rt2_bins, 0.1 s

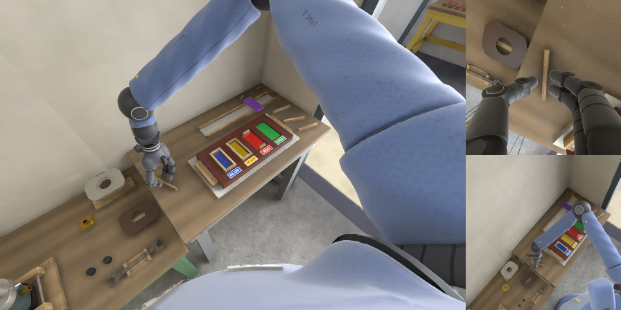R 584 166 43, -10 8 -99, 76 -64 -12, 20, tips 0 -22 176, 15 20 178, -15 20 178. Base. Head -13 53. Camera 130 -19 744, 58 -13 -80, -23 -97 0

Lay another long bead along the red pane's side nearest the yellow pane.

0 128 128 123 128 128 128 221 128 128 128 128 128 128 128 128 128 128 128 128 128 128
